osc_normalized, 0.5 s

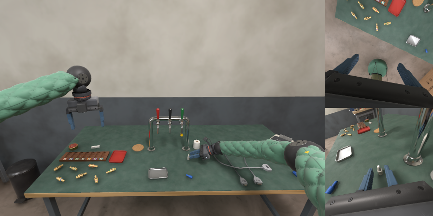R 989 -422 841, 40 80 -45, 89 -45 0, 32. L 827 157 1230, 0 0 -100, 0 -100 0, 110. Camera 158 -23 1554, 91 -21 -37, -22 -97 0

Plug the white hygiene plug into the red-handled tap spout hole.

[0.035, 0.073, -0.115, 0.002, 0.003, -0.010, 0.51, 0.000, -0.001, 0.000, 0.000, 0.000, 0.000, -1.00]
